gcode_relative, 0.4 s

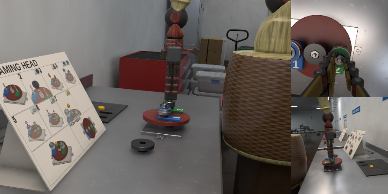R 392 7 118, 0 0 -100, 16 -99 0, 16. Camera 264 1150 373, 19 -95 -23, -98 -20 5

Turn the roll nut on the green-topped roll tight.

G91 G1 X1.6 Y3.8 Z-0.2 A0.1 B-0.1 C-48.5 S6.7
